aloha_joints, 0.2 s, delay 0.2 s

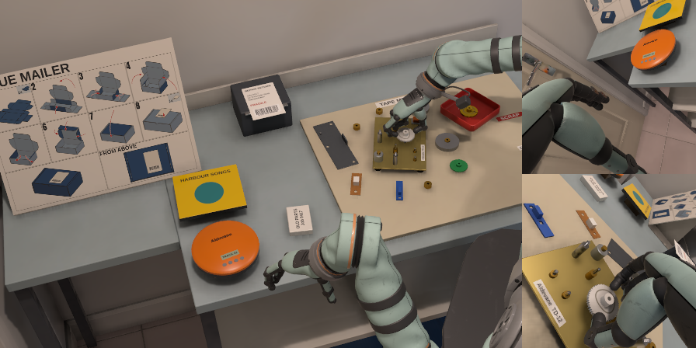R joints -6 69 -9 94 104 -50 -28, 374 -456 46, 0 0 -100, 83 55 0, 22, tips 14 16 91, 14 61 92, 5 38 53. L joints 19 -6 -19 131 43 -146 73, 392 102 193, 0 0 -100, -100 0 0, 81, tips 13 10 103, 18 -89 104, 3 -89 105. Torso joints 329. Base. Camera 83 775 1222, 33 -62 -71, -92 -40 -8
[0.323, -0.104, -0.329, 2.288, 0.743, -2.550, 1.274, 1.00, 0.013, 0.010, 0.103, 0.018, -0.089, 0.104, 0.003, -0.089, 0.105, -0.106, 1.197, -0.164, 1.643, 1.822, -0.879, -0.486, 0.27, 0.014, 0.016, 0.091, 0.014, 0.061, 0.092, 0.005, 0.038, 0.053, 0.329, 0.000, 0.000, 0.000]

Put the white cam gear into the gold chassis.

[0.324, -0.104, -0.328, 2.287, 0.744, -2.550, 1.274, 1.00, 0.013, 0.010, 0.103, 0.018, -0.089, 0.104, 0.003, -0.089, 0.105, -0.099, 1.187, -0.168, 1.629, 1.832, -0.885, -0.496, 0.08, 0.014, 0.025, 0.089, 0.015, 0.053, 0.089, 0.005, 0.038, 0.053, 0.329, 0.000, 0.000, 0.000]
